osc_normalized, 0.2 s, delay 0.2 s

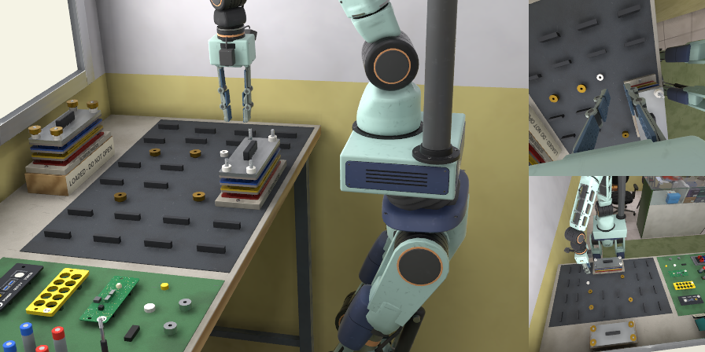R 407 -132 125, -1 0 -100, -100 -2 1, 34. Base. Camera -194 1584 776, 27 -87 -41, -96 -28 -5

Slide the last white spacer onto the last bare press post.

[0.072, -0.030, -0.166, 0.000, 0.000, 0.000, 0.50, 0.000, 0.000, 0.000]
